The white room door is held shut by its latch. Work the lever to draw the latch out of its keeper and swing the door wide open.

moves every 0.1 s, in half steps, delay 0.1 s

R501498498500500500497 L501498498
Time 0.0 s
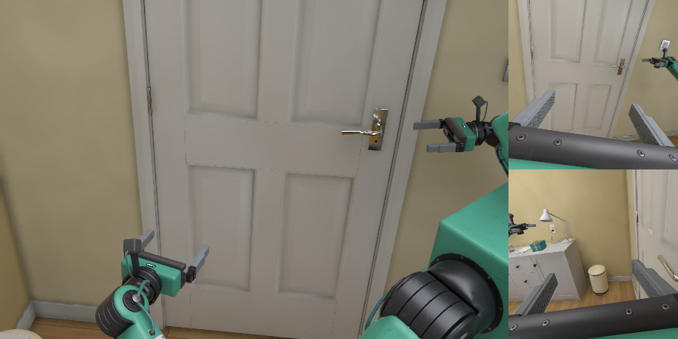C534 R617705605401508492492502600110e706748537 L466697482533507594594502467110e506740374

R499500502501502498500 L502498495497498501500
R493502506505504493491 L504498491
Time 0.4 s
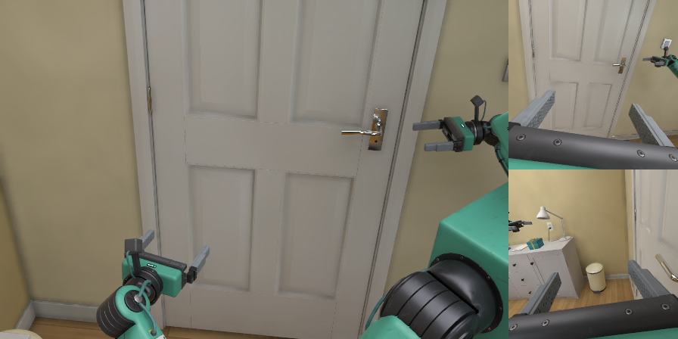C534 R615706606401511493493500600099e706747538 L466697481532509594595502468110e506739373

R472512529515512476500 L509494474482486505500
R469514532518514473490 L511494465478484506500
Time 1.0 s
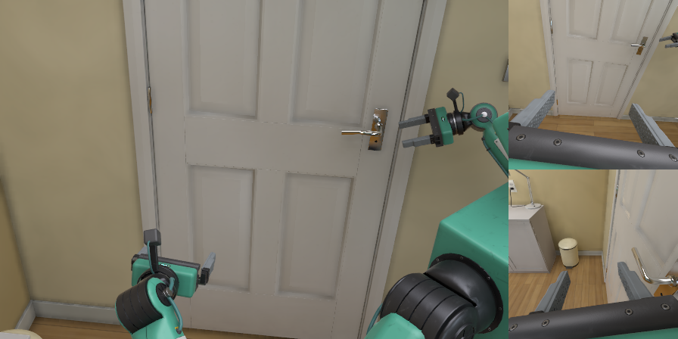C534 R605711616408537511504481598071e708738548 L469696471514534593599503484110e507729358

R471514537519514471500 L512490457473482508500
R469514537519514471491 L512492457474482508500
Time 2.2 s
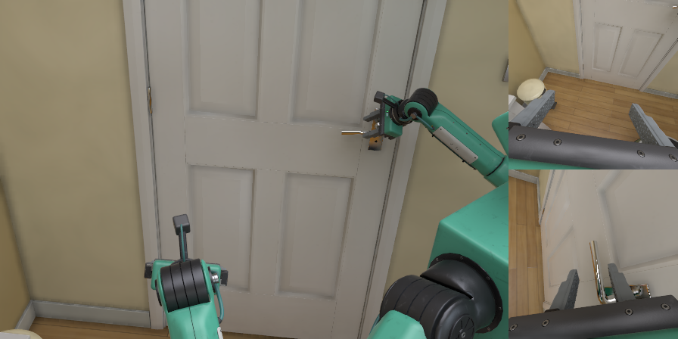C534 R586720639452567557507438578044e686725568 L472693457491560580599511503110e508717346

R494500508
R499498502503502497500
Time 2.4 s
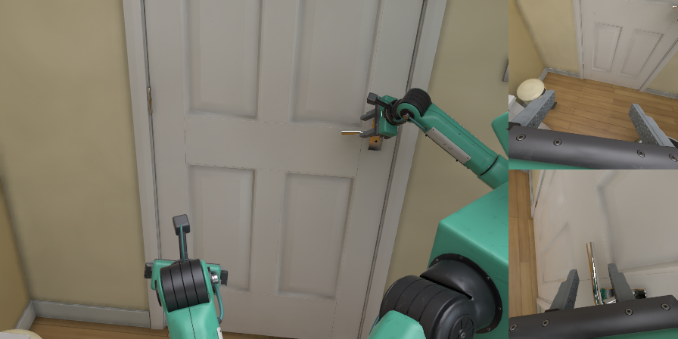C534 R584720641457567560506435576044e682724569 L472693457491560580599510503110e508717346

hold
hold
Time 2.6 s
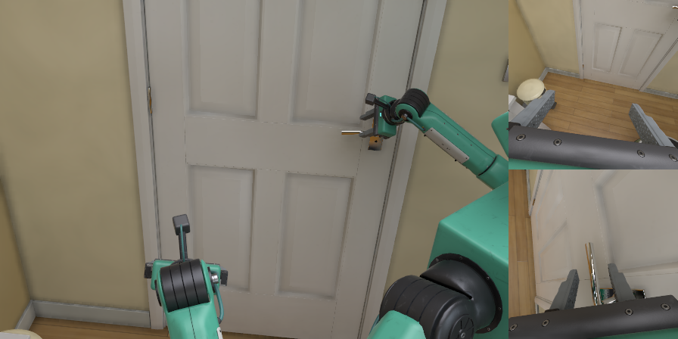C534 R584720641457567561506435576044e682724569 L472693457491560580599511503110e508717346

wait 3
R504500500 L505496498
hold
hold
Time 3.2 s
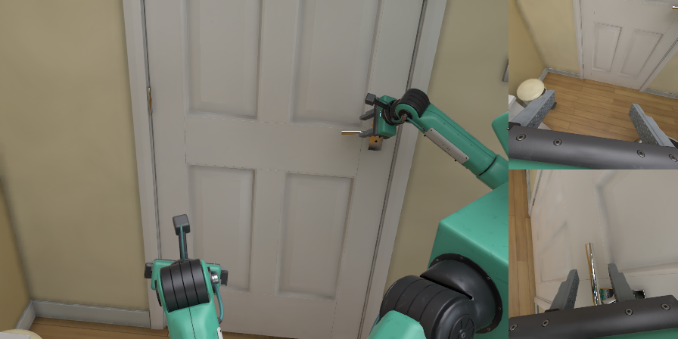C534 R584720641457567561506435576044e682724569 L472693457491560580599510503110e508717346

hold
R496506505
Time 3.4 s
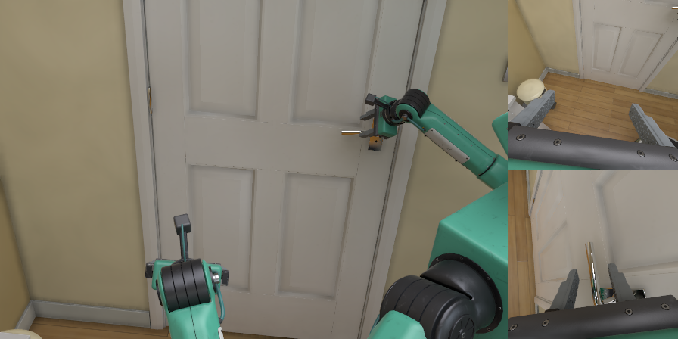C534 R584720641457567561506435576044e682724569 L473693457491560580599511503110e508717346

R490516513
R481528524
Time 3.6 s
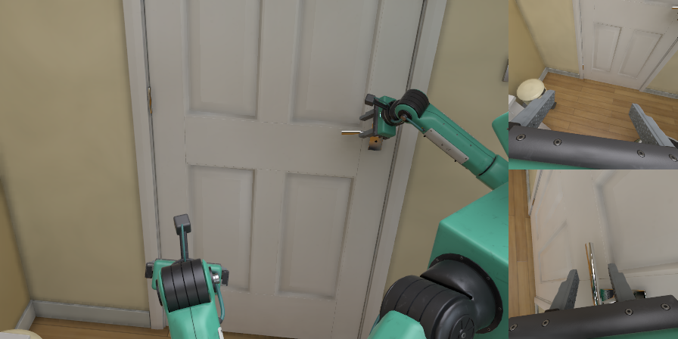C534 R583721642457567561506435576044e682724569 L473693457491560580599511503110e508717346

R476534531
R477536532
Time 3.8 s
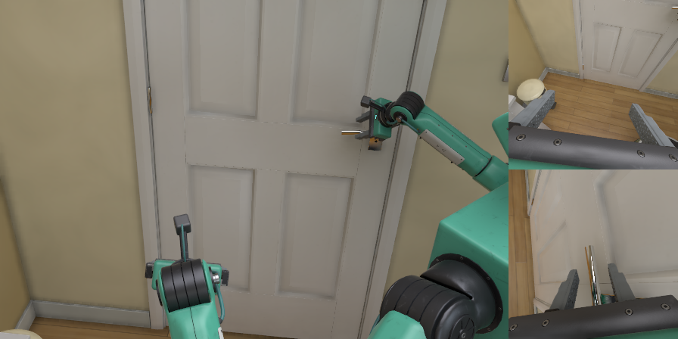C534 R581725645457567561506435576044e679725569 L473693457491560580599510503110e508717346

R481532529
R485526524
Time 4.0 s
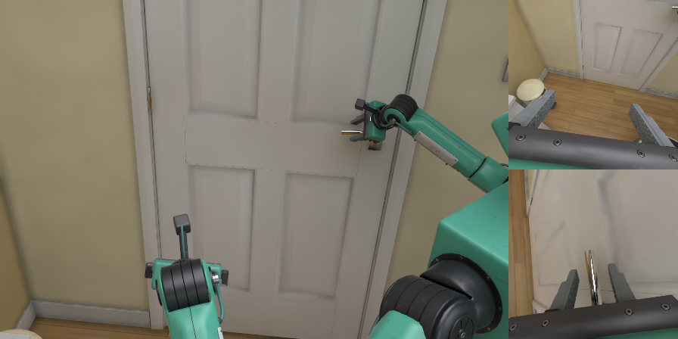C534 R578729648457567561506435576044e677725569 L473693457491560580599510503110e508717346

R488518517
R494508508
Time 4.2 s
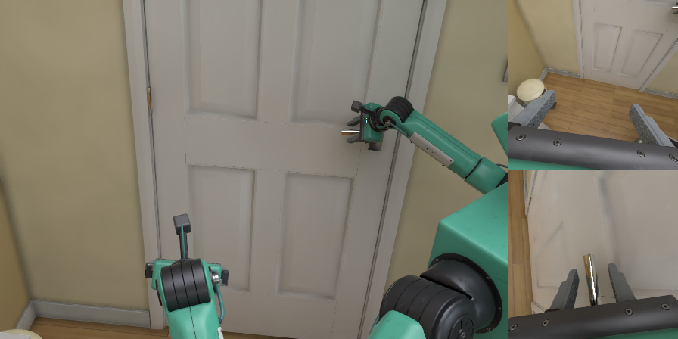C534 R577731651457567561506435576044e674726569 L473693457491560580599510503110e508718346

hold
hold
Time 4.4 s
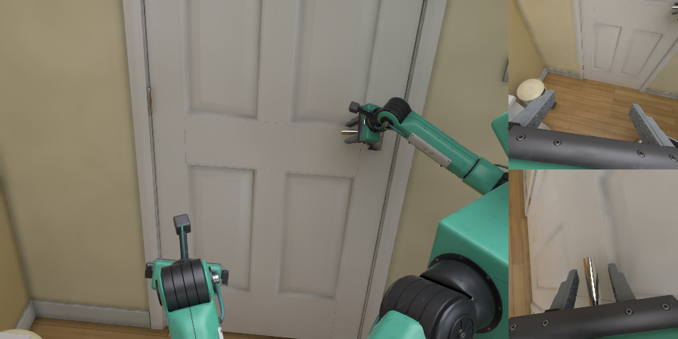C534 R576732652457567561506435576044e673726570 L473693457491560580599510503110e508718346

R503498499500500500460
R503500499500500500460
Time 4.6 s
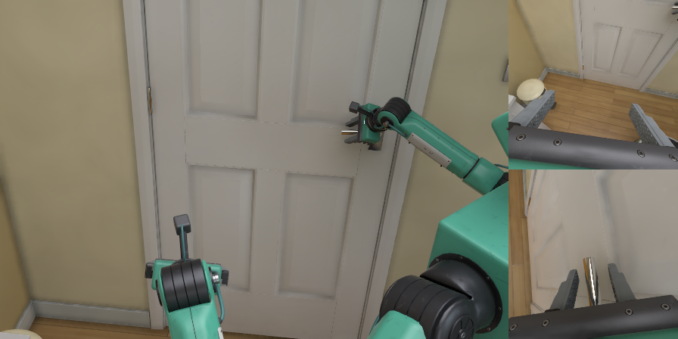C534 R576732652457567561506435576044e673726570 L473693457491560580599510503110e508718346

R503500499500500500460
R503498499500500500479
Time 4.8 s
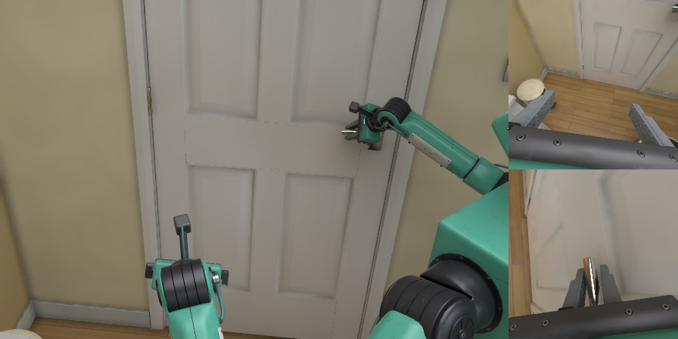C534 R576732651457567561506435576016e673726570 L473693457491560580599510503110e508718346

hold
hold
hold
